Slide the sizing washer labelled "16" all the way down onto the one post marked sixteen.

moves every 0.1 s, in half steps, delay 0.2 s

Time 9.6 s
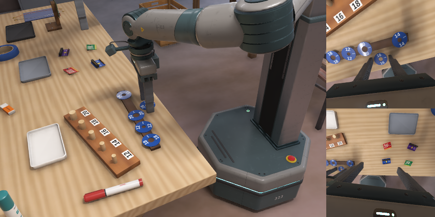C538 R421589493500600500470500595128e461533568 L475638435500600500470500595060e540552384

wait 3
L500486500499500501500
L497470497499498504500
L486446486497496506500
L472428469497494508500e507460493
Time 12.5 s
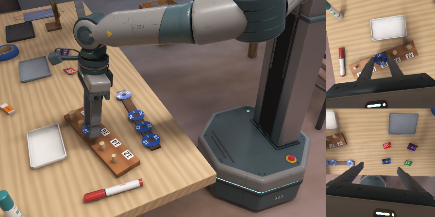C538 R421589493500600500470500595128e461532568 L440626395480597490457500590049e537547386

L496506501501500501500
L496504501
L497504500501500499500
L499504501503500494500
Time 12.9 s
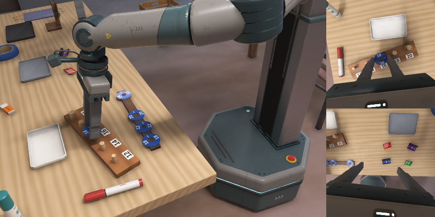C538 R421589493500600500470500595128e461532568 L439628395480598490456500590049e536548387

L501508501506500489500
L500510503506500486500
L501512504507500485500
L503512503507500482500
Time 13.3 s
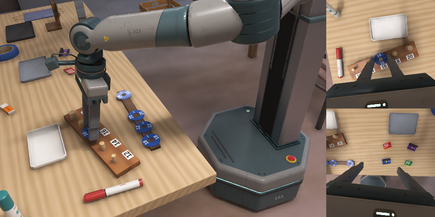C538 R421589493500600500470500595128e461532568 L439629395483598493456499590048e533549389

L503512503507500482500
L503512503509500483500
L503512503509500483500
L503512503
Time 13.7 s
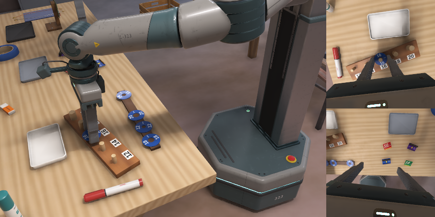C538 R421589493500600500470500595128e461532568 L439631395493600497456500590048e527551395

L503512503503500492500
L503508503
L503504503
hold
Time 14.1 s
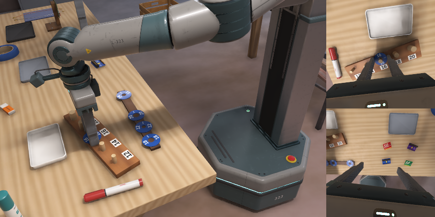C538 R421589493500600500470500595128e461532568 L439634395500600500456500590048e523552399

hold
L503498503500500500512
hold
hold
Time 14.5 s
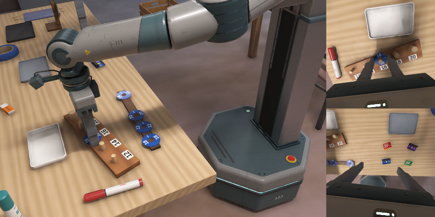C538 R421589493500600500470500595128e461532568 L439634395500600500456500590049e523552399

L503484503
L503466503
L503434503
L506404503e500450494
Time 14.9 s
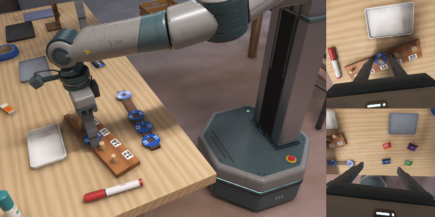C538 R421589493500600500470500595128e461532568 L439633395500600500456500590060e523552399

L517382506e511436483
L530374510e523434472
Re501504493 L539388514e530442471
L542410514
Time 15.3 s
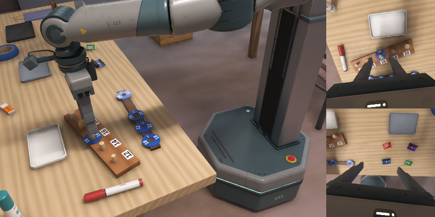C538 R421589493500600500470500595128e461532568 L440617396500600500456500590060e526543395

L532442513
L520468509
hold
hold
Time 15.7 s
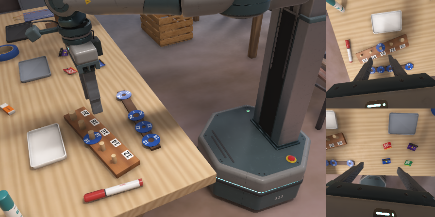C538 R421589493500600500470500595128e461532568 L445606397500600500456500590060e531537391

hold
hold
hold
hold
